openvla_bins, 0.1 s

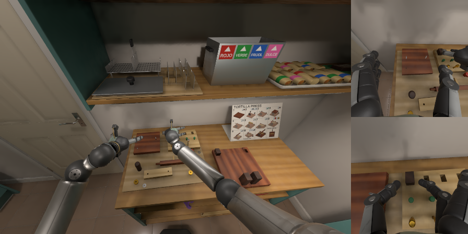R -36 110 892, -8 -1 100, 99 -8 8, 39, tips 0 -29 145, 23 102 129, 0 28 147, -23 103 129. L -270 117 659, -1 -11 99, 100 0 1, 126, tips 0 76 145, 23 -74 147, 0 -74 147, -23 -74 147. Base. Head 0 41. Camera 797, 0 -75 -66

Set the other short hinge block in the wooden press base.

127 133 139 128 128 128 79 128 128 128 128 128 128 128 128 128 128 128 128 128 128 128 128 128 128 255 128 128 128 128 128 128 128 128 128 128 128 128 128 128 128 128 128
